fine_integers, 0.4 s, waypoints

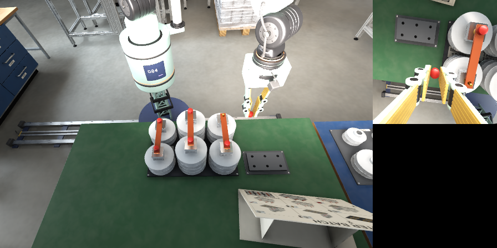R 705 291 252, 2 1 -100, -34 -94 -2, 21. Base. Camera 1078 -78 852, -56 14 -82, 32 94 -6
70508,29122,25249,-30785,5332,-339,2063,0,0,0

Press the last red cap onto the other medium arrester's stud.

64309,20462,28543,-30957,5381,-42,0,2,8,-1
